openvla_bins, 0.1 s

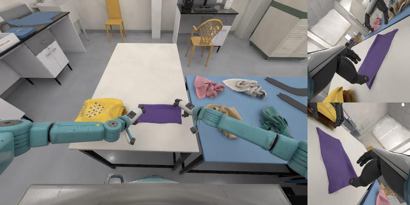R 154 47 684, -12 29 95, -58 -79 17, 56, tips 15 11 124, 21 82 125, 4 82 125. L -80 84 660, 11 27 96, -51 84 -18, 56, tips 15 -11 124, 21 -82 125, 4 -82 125. Base. Head 0 52. Camera 1447, 0 -62 -79

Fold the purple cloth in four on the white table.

124 124 131 127 124 118 150 128 128 128 128 128 128 128 128 128 132 126 130 125 133 139 150 128 128 128 128 128 128 128 128 128 128 128 128 128 128
